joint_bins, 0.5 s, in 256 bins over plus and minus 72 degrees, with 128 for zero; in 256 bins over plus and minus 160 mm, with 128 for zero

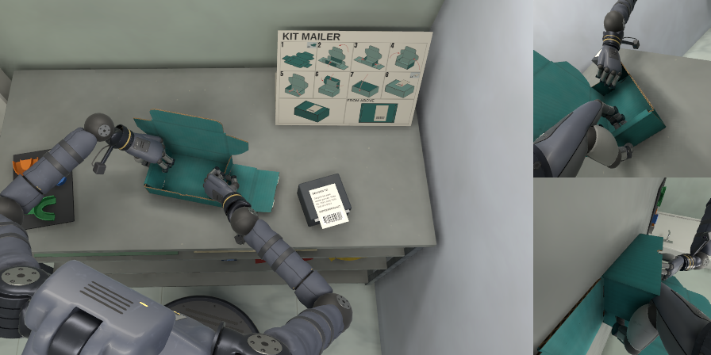R joints 30 27 -64 99 8 -29 -42, 548 12 34, 88 4 -47, -9 99 -8, 0, tips 21 35 106, 19 48 109, 7 45 63, -10 43 56, -22 42 50. L joints 37 44 -44 86 89 -69 -64, 514 205 40, 4 -4 -100, -10 99 -4, 29, tips 15 -26 124, 23 -69 125, 6 -70 125, -10 -41 59, -22 -39 58. Torso joints 775. Base. Camera 80 -228 1314, 35 9 -93, 26 -96 1

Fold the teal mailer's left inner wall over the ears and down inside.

128 128 128 129 127 128 128 0 128 128 128 128 128 128 128 128 128 128 128 128 128 128 128 128 130 130 131 130 126 130 49 128 125 128 129 131 128 128 131 128 128 128 127 128 128 127 128 128 128 128
